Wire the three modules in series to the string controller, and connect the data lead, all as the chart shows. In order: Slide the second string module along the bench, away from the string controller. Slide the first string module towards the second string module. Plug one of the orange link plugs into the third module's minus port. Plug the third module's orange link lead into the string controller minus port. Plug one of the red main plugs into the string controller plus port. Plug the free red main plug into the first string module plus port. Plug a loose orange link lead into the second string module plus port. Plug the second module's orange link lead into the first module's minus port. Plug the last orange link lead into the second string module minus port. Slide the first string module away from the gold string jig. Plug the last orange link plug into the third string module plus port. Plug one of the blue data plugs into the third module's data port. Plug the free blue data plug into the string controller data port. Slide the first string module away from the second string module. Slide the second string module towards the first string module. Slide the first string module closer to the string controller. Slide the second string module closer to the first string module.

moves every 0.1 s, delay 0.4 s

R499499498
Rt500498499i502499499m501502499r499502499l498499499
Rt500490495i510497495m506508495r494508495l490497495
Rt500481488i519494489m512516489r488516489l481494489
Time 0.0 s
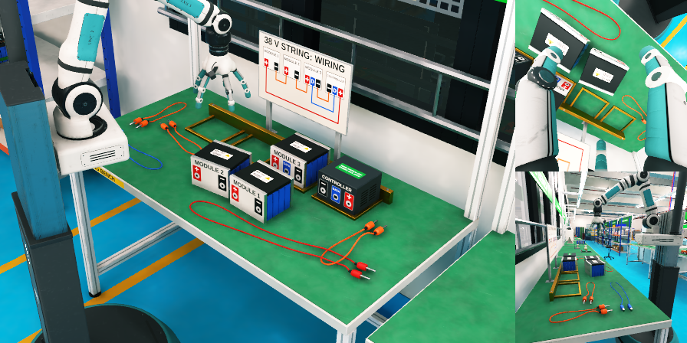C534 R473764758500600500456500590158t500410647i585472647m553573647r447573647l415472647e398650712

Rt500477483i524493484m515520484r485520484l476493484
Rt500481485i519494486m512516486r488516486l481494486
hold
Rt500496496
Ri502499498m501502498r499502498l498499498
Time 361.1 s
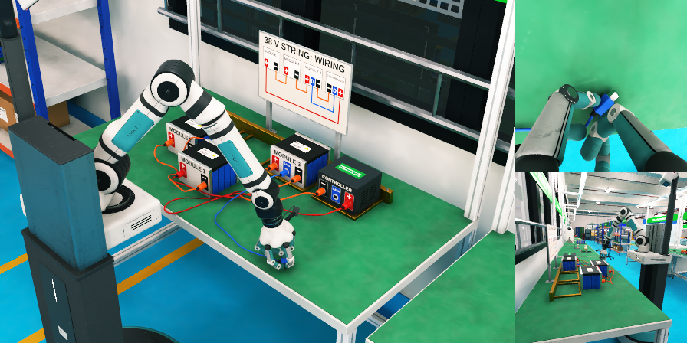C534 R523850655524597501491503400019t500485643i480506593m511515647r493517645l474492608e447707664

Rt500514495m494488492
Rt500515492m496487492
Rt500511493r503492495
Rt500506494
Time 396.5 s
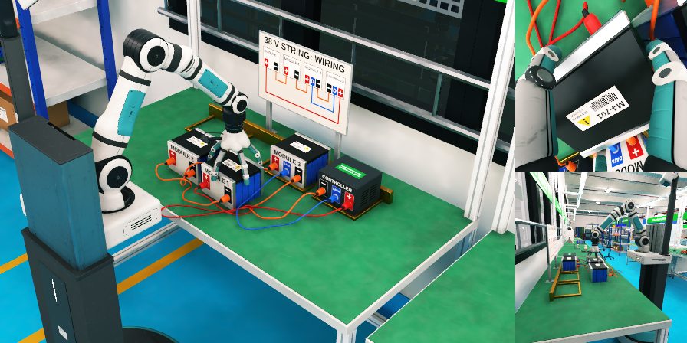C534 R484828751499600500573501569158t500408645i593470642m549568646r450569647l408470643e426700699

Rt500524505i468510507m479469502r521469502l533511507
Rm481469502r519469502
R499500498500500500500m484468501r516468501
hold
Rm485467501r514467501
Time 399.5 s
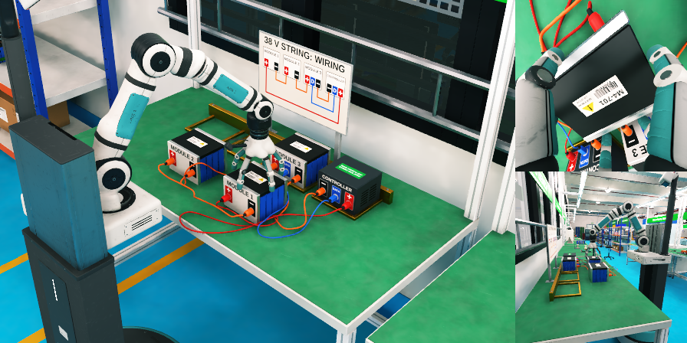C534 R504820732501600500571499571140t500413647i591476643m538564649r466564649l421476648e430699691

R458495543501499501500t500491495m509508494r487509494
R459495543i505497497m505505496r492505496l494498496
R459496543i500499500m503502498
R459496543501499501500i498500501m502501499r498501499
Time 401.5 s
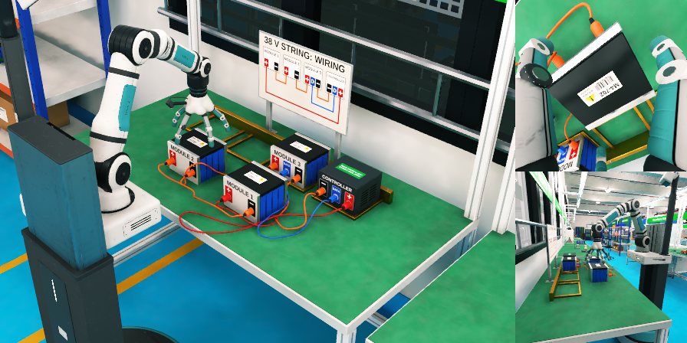C534 R452817788498600501570501572158t500400641i596469640m559581641r442581640l405469641e414701710

R500503499
hold
hold
Rt500504502i497501502m497497502r501499501l503501502
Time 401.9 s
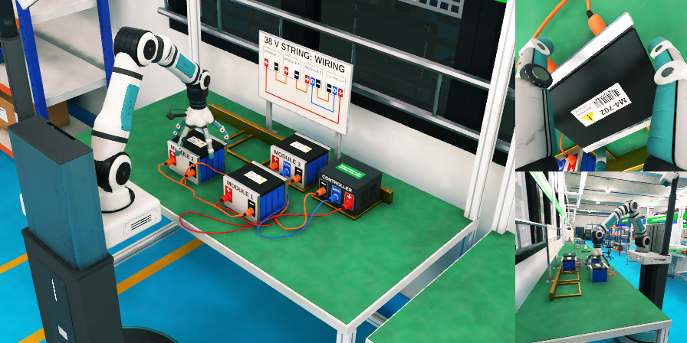C534 R452827788499600500570501571158t500400641i595469641m559581641r442581640l405469641e416704714

Rt500506503i495502503m497496503r502498502l505501503
Rt500505503i499500500m497496503
Rm498497503r502497503l504501503
Rt500502502m497496503r502497503l504501503
Ri501500500m497496503r502496503l504502503
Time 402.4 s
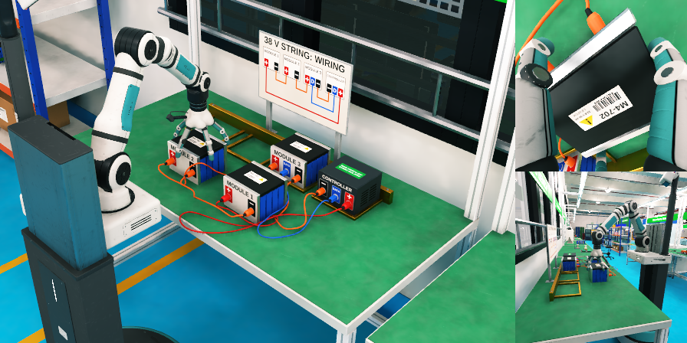C534 R452828788499600500570501571158t500401642i594469641m558580642r442580641l406470642e416704715

Rt500503502i501500499m496494502r503495503l506502502
Rt500504502m496495501r504494503l502501501
Rm500499500
Rt500503501i501499499m501501500r503496501l499500500
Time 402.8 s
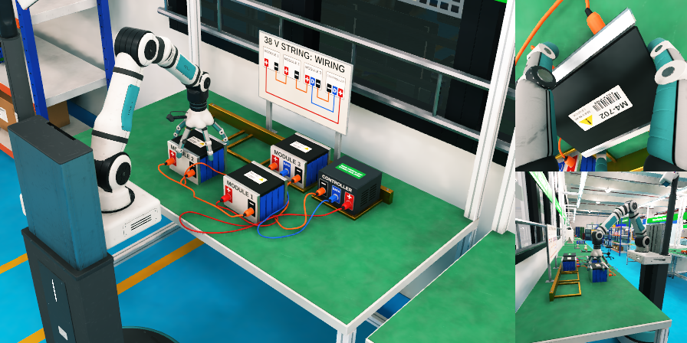C534 R452828788499600500570501571158t500406644i594469641m555575645r444578644l411471645e416704715

Rt500502500i502499499m502502500r503496500
Rt500502500r500501500
Rt500503500i502499499
Rr498502500
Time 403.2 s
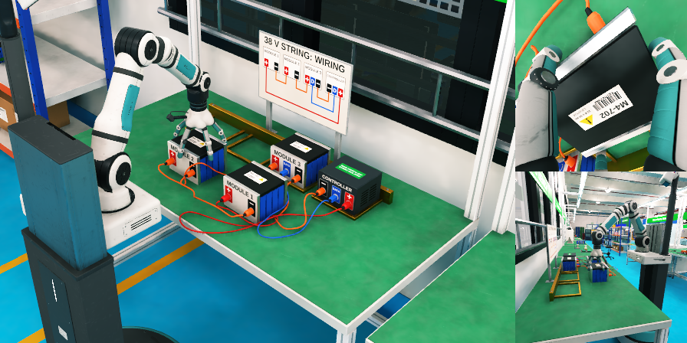C534 R452828788499600500570501571158t500410647i595469640m553573646r448572647l412471645e416704715

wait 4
Rt500499500
hold
hold
hold
Rt500501501i494502503m495493503r504494503l509503504
Rt500510504i482506508m487481506r513482506l523507507
Rt500520505i470510511m478470507r521470506l536512508
Rt500523504i470510509m479470505r521470504l538512506
Ri471509508m484473504r516473503l535511505
R499501498500500500500t500522504i471509508m488473504r513473503
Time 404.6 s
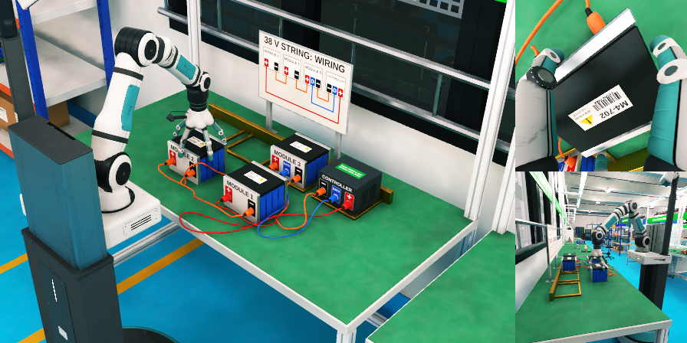C534 R452828788499600500570501571158t500412647i595469640m552572647r448571647l413472646e416704715

Rt500521504m490473504r511473503
Ri471508508m491473504r510472504
Rm492472504r509472504l533509506
R503500495
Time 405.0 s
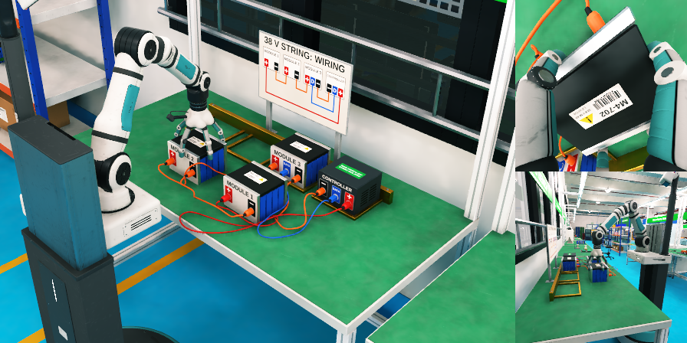C534 R452828788500600500570500571147t500415647i591471642m544567649r456566649l419474648e416704714

R510501488500499501500i471507508m493471503r508471503
R520501478500497501500m493472504r506471503l533509505
R530501468500495501500t500521505i470510509m482473504r514472503l533511505
R536501462500495501500
R532502459500495502500
R518503458499493502500
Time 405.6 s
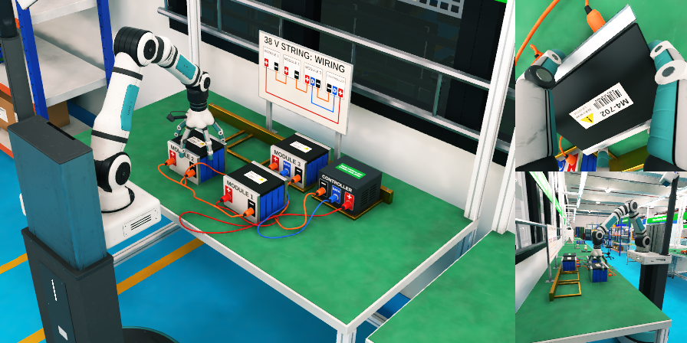C534 R453828787500600500570499571147t500414647i592470641m546566649r458566650l420474648e416704714

R510503465500492501500
R507504477
R504504485
hold
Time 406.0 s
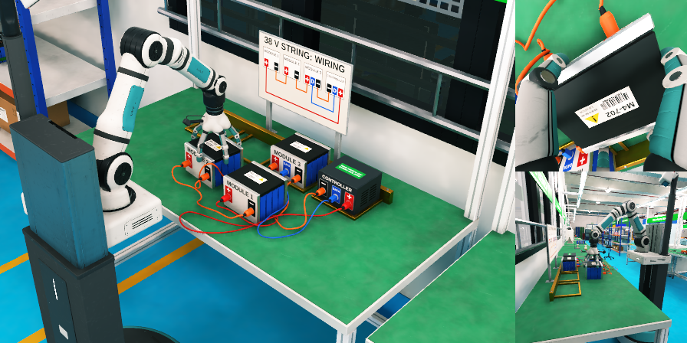C534 R468828778501600500569500572147t500419649i600481638m540575647r460568649l427476650e421702709

hold
hold
R501491495t500518503i468508511m485475504r512478502l523509502
R501477494t500508502i486502507m495488503r504489502l510504502
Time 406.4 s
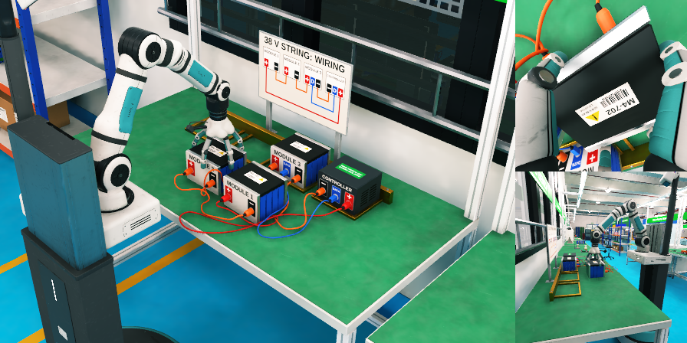C534 R471827770502600501565499576146t500417648i600476638m542572648r463567650l428476651e422701706

R497458491t500501500i501500500m501501500r500501500l500499500
R492442487t500500501i502499499m505502499r497501500
R484444482t500494499i509497495m507506498r493506499l493496499
R483453481t500489496i508493493m511508495r486510495l485495495
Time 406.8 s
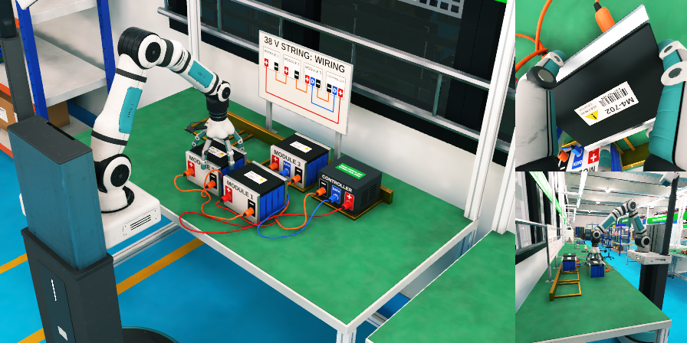C534 R471827769501600500564499577144t500416648i600475638m540570649r464566650l428476651e421701705

R486465484t500487494i509491493m514509494r483512493l482495493
R491476489t500488493i509492493m513509493r484512491l482495491
R496488494i505495496m509506494r489508493
Ri501498499m505504497r493505496
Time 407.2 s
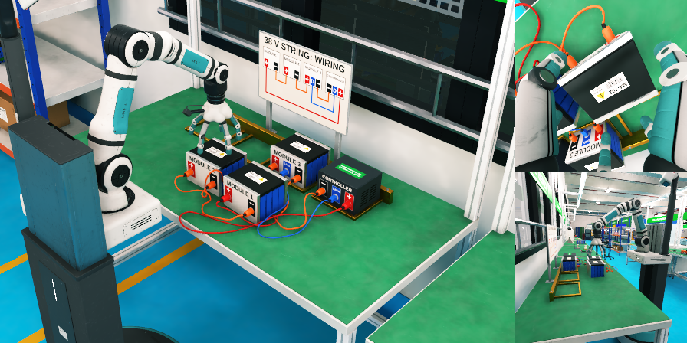C534 R468807764500600501564499577145t500415648i599475639m542570649r463566651l428476651e413695694

Rt500498499i499499500l496499498
Ri498500501m502501499
Ri498500501
Ri498500501
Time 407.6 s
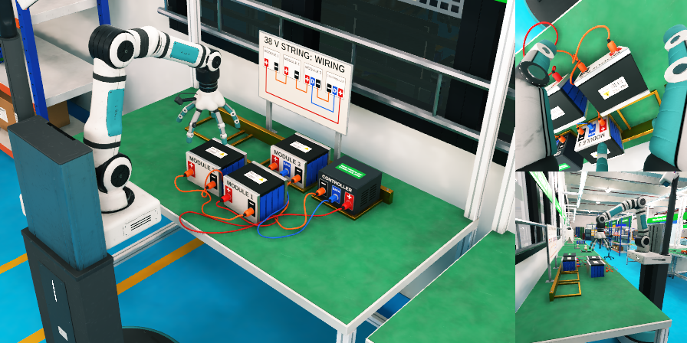C534 R464796760500600500564500577158t500403642i608467632m555578643r447577644l410471644e406692686

Ri497501502
Ri497501502
Ri497501502
Ri497501502
Ri497501502
Ri497501502
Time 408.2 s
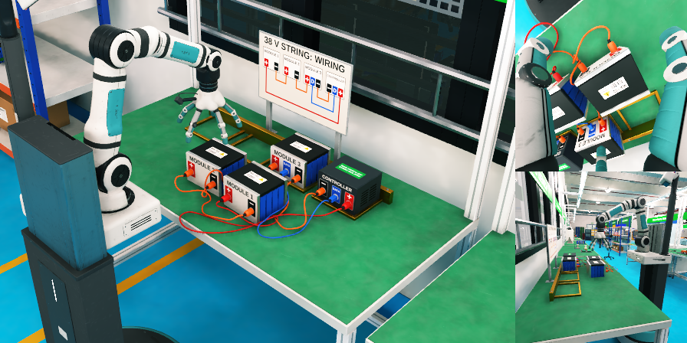C534 R464796760500600500564500577158t500400640i604466634m559581640r442581641l405469641e406692686

Ri497501502
Ri497501503
Ri497501503
Ri497501503
Ri497501502
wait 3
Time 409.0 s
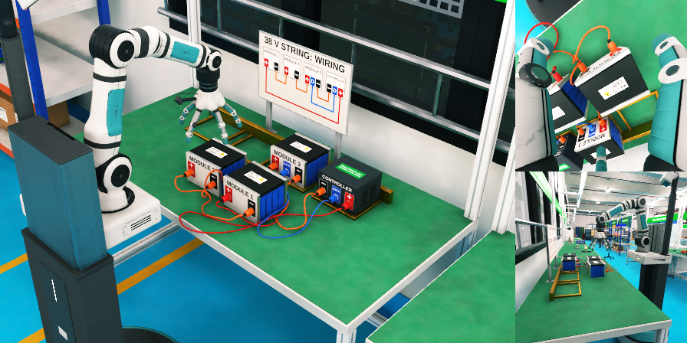C534 R464796760500600500564500577158t500400640i598468638m559581640r442581641l405469641e406692686

done
